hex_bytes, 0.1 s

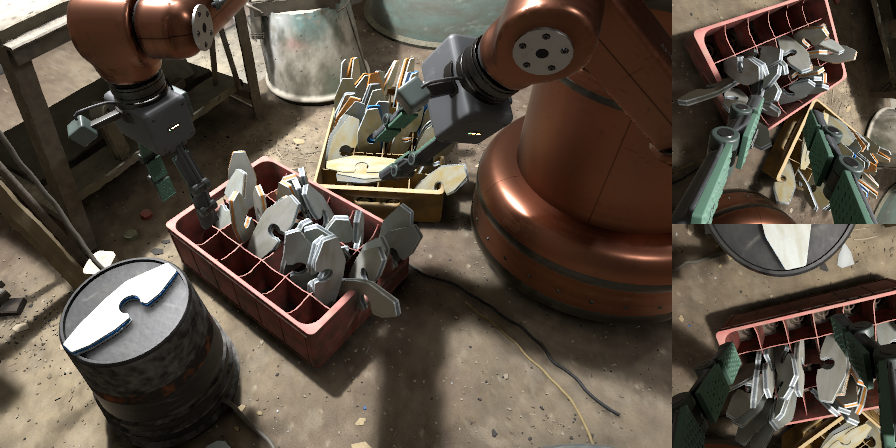R -255 496 539, 1 100 1, -77 0 64, 89. L 46 409 522, -46 79 41, -10 -50 86, 42. Camera 882, -5 72 69, 100 7 0

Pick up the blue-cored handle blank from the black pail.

8FD8568858008008005B8800800800800800800B18
